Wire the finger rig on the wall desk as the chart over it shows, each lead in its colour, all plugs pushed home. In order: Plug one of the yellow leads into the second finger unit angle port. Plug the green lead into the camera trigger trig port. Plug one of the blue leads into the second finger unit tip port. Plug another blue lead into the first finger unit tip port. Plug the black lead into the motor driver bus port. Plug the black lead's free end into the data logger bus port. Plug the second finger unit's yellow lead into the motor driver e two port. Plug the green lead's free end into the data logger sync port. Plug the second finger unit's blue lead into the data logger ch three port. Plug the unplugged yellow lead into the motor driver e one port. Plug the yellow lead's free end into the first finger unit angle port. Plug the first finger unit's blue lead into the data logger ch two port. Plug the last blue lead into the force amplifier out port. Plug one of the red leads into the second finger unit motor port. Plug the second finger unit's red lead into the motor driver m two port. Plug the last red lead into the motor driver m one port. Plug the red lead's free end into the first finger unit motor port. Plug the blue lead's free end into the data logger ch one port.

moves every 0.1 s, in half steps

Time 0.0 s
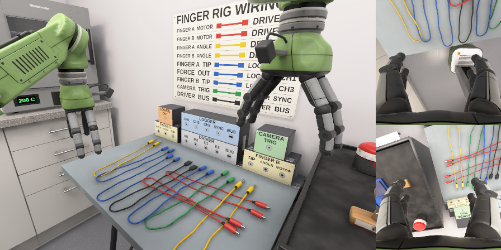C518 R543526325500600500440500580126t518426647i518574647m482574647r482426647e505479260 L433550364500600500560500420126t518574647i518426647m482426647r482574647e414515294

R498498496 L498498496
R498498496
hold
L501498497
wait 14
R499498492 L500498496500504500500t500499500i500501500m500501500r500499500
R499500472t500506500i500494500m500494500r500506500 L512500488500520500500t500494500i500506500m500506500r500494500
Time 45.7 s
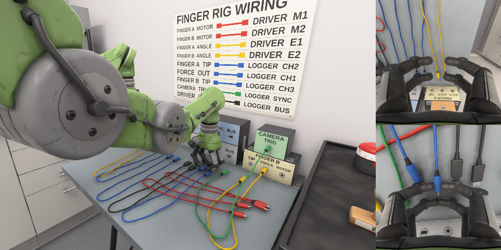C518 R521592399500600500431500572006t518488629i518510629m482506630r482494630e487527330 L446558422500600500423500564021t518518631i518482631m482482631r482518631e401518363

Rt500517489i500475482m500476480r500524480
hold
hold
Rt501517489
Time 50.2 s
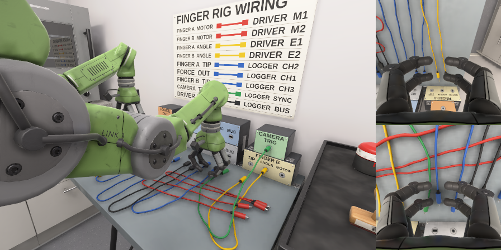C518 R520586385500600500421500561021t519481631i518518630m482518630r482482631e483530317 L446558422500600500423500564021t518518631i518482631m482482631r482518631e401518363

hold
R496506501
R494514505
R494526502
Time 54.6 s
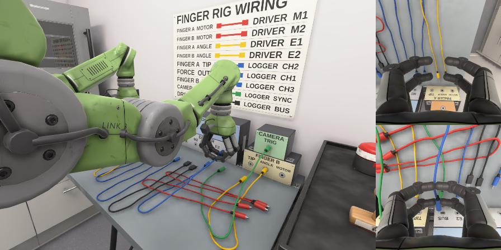C518 R528570381500600501421499561000t519489630i518501630m482510630r482488630e487523317 L446558422501600500423500564021t518518631i518482631m482482631r482518631e401518363

R576484456497508500500m500474481
R551554470500506500500e522516492
R532598488e513530497
R530592511499502498500
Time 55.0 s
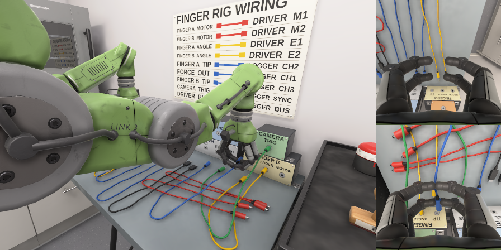C518 R540577375499600500424499565000t519489630i518501630m482510630r482488630e492524316 L446558422500600500423500564021t518518631i518482631m482482631r482518631e401518363

R535562528
R534536537
R527518532
hold
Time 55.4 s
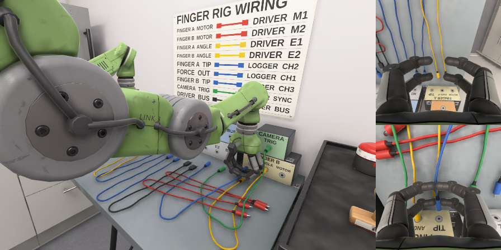C518 R546586380499600499424500565000t519489630i518501630m482510630r482488630e498523322 L446558422500600500423500564021t518518631i518482631m482482631r482518631e401518363

R503500503
hold
hold
Rt499517488
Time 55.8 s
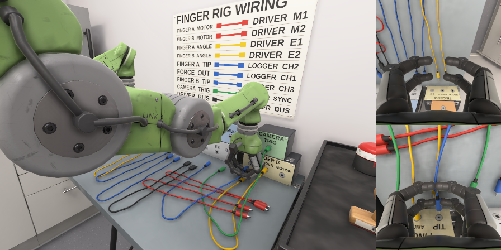C518 R547586382500600499424500565000t519489630i518501630m482510630r482488630e498523323 L446558422501600500423500564021t518518631i518482631m482482631r482518631e401518363

R500498500
R503496503
R507496505503500500500t500517488i500474478m500473480
R508494506
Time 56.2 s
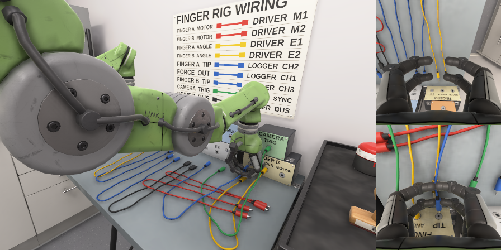C518 R548586383500600500424500565000t518489630i518501630m482510630r482488630e498523323 L446558422500600500423500564021t518518631i518482631m482482631r482518631e401518363

R507496505
R505498506i500474477r500528480
R506500508t500518487
R506498508
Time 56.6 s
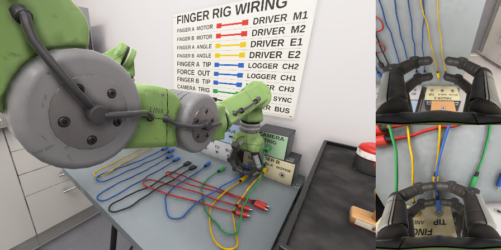C518 R550586384500600500424499565000t518489630i518501631m482510630r482488630e500521325 L446558422500600500423500564021t518518631i518482631m482482631r482518631e401518363

R506498508
R506496508
R508494509
R510494512
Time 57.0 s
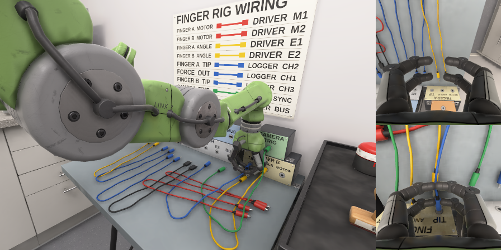C518 R551586385499600500424499565000t518489630i518501631m482510630r482488630e501520326 L446558422501600500423500564021t518518631i518482631m482482631r482518631e401518363

R510494512
R512492514
R513492515
R514492517
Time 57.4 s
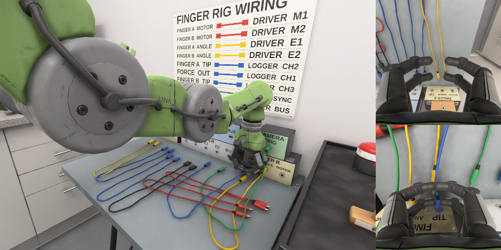C518 R552585387499600500424499566000t518489630i518501631m482510630r482488630e503518328 L446558422501600500424500564021t518518631i518482631m482482631r482518631e402518363

hold
hold
Rr500528480
hold
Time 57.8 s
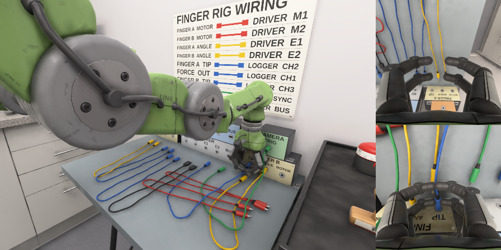C518 R552586387499600500425499566000t518489630i518501631m482510630r482488630e503518328 L446558422501600500424500564021t518518631i518482631m482482631r482518631e402518363

R509492508
R504492502
R499492496t500517488i500475478m500474481r500527481
R497492497t500511492i500486487m500482488r500518488
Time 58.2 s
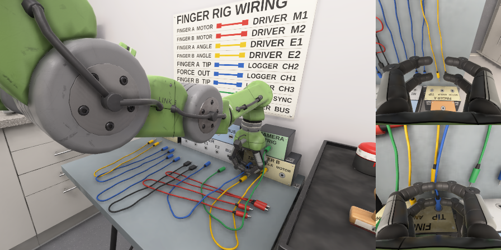C518 R552585387500600501424499565000t518489630i518501631m482510631r482488631e502519327 L446558422500600500423500564021t518518631i518482631m482482631r482518631e402518363

Rt500500498i500505497m500498497r500503497
Rt500494500i500516500m500508500r500494500
Rt500492501i500517500m500509500r500493500
Rt500491502i500514501m500509500r500493500
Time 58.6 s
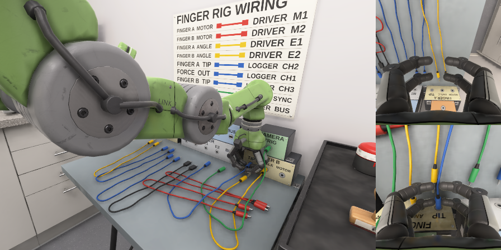C518 R552585387500600501424499565012t518485630i518513630m482515630r482484630e502519327 L446558422501600500423500564021t518518631i518482631m482482631r482518631e401518363

Rt500494501i500506500m500504500r500497500
Ri500501500m500501500
Rm500499500r500501500
hold
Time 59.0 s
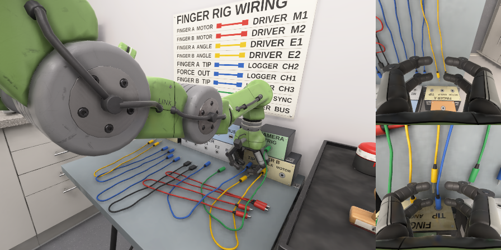C518 R552585387500600501424499565024t518479631i518519630m482519630r482481630e502519327 L446558422500600500423500564021t518518631i518482631m482482631r482518631e401518363

Rt500501500
Rt500502499
hold
R496494498t501502499
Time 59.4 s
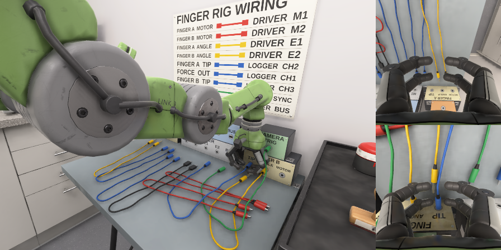C518 R552585387500600501424499565022t518480630i518518630m482518630r482482630e502519327 L446558422500600500423500564021t518518631i518482631m482482631r482518631e401518363

R487484500t501502500
R479472503
R470466505
R467458504t499500500
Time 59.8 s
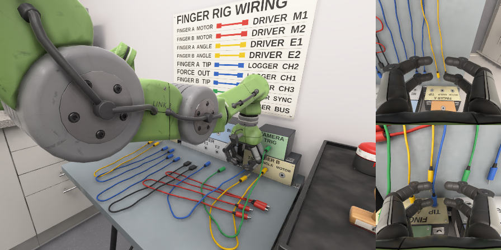C518 R548580388500600501424500565020t519482630i518518630m482518630r482482630e499519326 L446558422500600500423500564021t518518631i518482631m482482631r482518631e401518363

R471444503
R476426502500502500500
R476406502498506501500
R464408501498510501500
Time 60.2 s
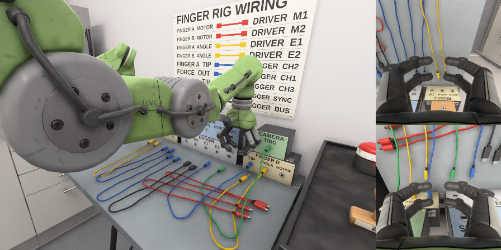C518 R543566388500600501425500567020t518482630i518518630m482518630r482482630e497515326 L446558422500600500423500564021t518518631i518482631m482482631r482518631e401518363

R433452505498518501500
R416514506498524501500
R436568505498518501500
R470592502498510501500
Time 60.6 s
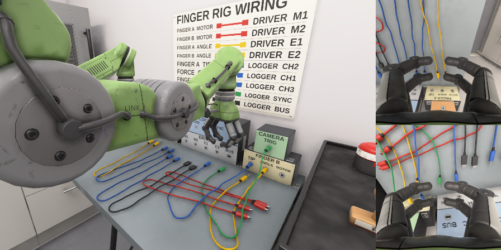C518 R529565390501600501435500576020t518482630i518518630m482518630r482482630e490519325 L446558422501600500423500564021t518518631i518482631m482482631r482518631e401518363

R489592499
R496578498
R500564497
R500548497502500499500
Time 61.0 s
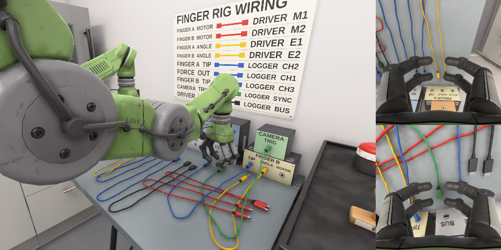C518 R528581390500600500436500577020t518482630i518518630m482518630r482482630e489526324 L446558422500600500423500564021t518518631i518482631m482482631r482518631e401518363

R499524498
hold
hold
R500500497
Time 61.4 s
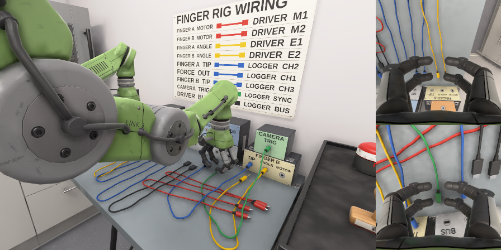C518 R528586390500600500436500577020t518482630i518518630m482518630r482482630e488528324 L446558422501600500423500564021t518518631i518482631m482482631r482518631e401518363

R500502497500498500500
R500508494500494500500
R500514494500490500500
R500524494
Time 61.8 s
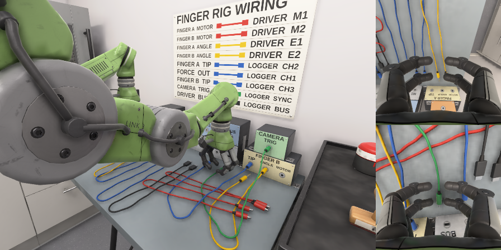C518 R528588389500600500433500574020t518482630i518518630m482518630r482482630e488528323 L446558422500600500423500564021t518518631i518482631m482482631r482518631e401518363

R503528495
R510518487500496500500
R517506477500494500500
R522498473502494499500
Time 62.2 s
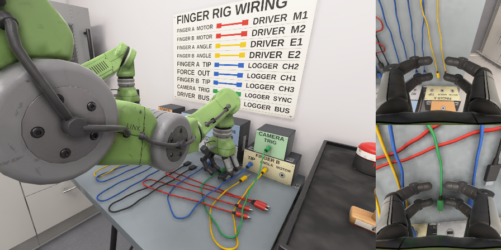C518 R530592387500600500431500572020t518482630i518518630m482518630r482482630e489530322 L446558422500600500423500564021t518518631i518482631m482482631r482518631e401518363

R520498475502494499500
R510498484500496500500
R503492495
R498472501e502484506
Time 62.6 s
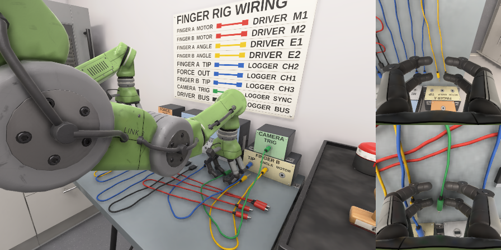C518 R533591384500600500429500570020t518482630i518518630m482518630r482482630e489530320 L446558422500600500423500564021t518518631i518482631m482482631r482518631e401518363

R495460504
R496470501
R496490498
hold
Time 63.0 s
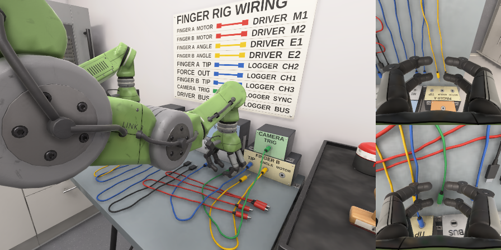C518 R533586385500600500429500570020t518482630i518518630m482518630r482482630e489528320 L446558422501600500424500564021t518518631i518482631m482482631r482518631e401518363

hold
hold
hold
hold
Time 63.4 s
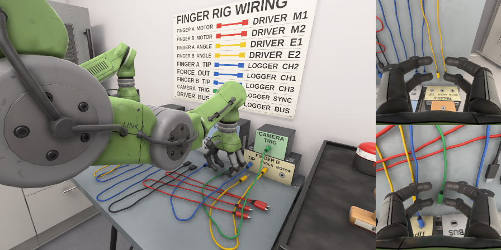C518 R533586385500600500429500570020t518482630i518518630m482518630r482482630e489528321 L446558422500600500423500564021t518518631i518482631m482482631r482518631e401518363

R499476496 L516508491
R501448492 L537518482501500502500
R501414486 L563530472503500503500
R502394477498498501500 L582540467503502503500
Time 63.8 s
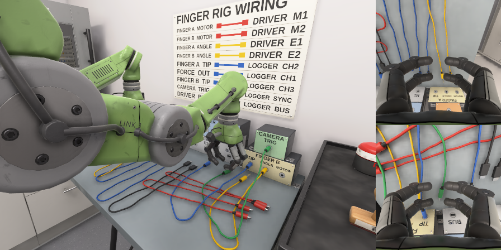C518 R533576383501600500429500570020t518482630i518518630m482518630r482482630e489525320 L453562419499600501423499564021t518518631i518482631m482482631r482518631e404521363

R501392457498496501500 L592546463503502503500
R502410435498496501500 L595548461504502502500
R505462404498496501500e483482441 L598546458504500502500
R507514381498494501500 L596546458504500502500
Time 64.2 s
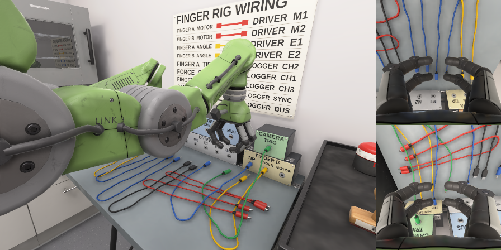C518 R534560371501600501427500568020t518482630i518518630m482518630r482482630e487519312 L473572412496600502424495565021t518518631i518482631m482482631r482518631e415525365

R506552377497492503500 L588548462504502502500
R504566391 L573550469
R503568429497496500500 L545548482503500497500
R499560464 L518546493
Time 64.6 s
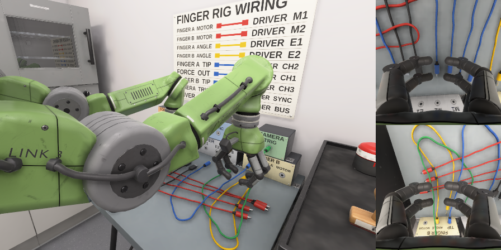C518 R535572350500600501424499565020t518482630i518518630m482518630r482482630e481527298 L488582406493600504425492565021t518518631i518482631m482482631r482518631e425527365

R497534490 L500530500
R496512498
R497500500
hold
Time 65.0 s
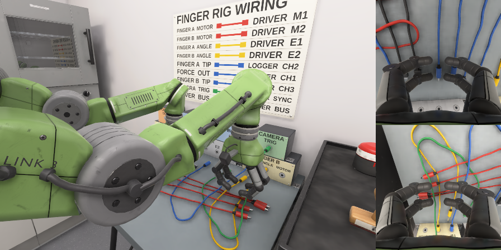C518 R535576349500600500424500565020t518482630i518518630m482518630r482482630e480529297 L488586406494600505425493565021t518518631i518482631m482482631r482518631e425529365

hold
hold
hold
hold
R497498500
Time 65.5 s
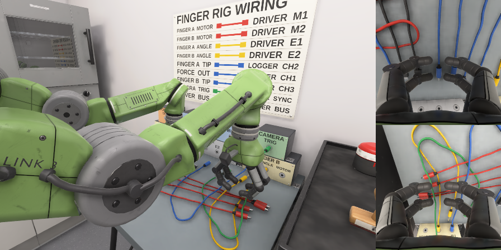C518 R535576349500600500424500565020t518482630i518518630m482518630r482482630e480529297 L488586406495600505424493565021t518518631i518482631m482482631r482518631e424529365

hold
hold
L499516498500498500500
L499530496499496498500
L507530489495496494500
